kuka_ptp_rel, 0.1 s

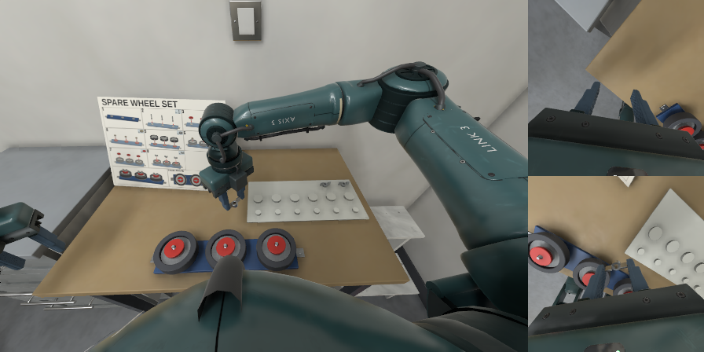R joints 99 13 -100 99 -82 81 -132, 399 16 120, -1 0 -100, 60 -80 -1, 38. L joints 107 92 -109 118 -92 89 -132, 336 430 105, 0 0 -100, 39 -92 0, 55. Torso joints 402. Base. Head -10 45. Camera 110 -14 483, 70 -12 -70, -17 -99 0

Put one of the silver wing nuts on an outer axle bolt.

R: PTP_REL {A1 0.68, A2 -4.75, A3 -0.24, A4 -2.34, A5 1.02, A6 -0.64, A7 -2.22}
R: GRIP(0.0)
L: PTP_REL {A1 0.08, A2 0.04, A3 0.09, A4 0.04, A5 0.06, A6 0.15, A7 0.00}
